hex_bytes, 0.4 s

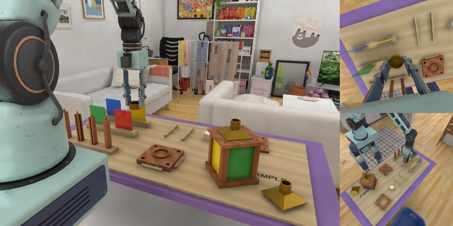R -129 262 850, 0 100 1, 91 0 -42, 44. Base. Camera 406, 0 34 94, 100 0 0

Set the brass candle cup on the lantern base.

5B8B1386E800800800BEB800800800
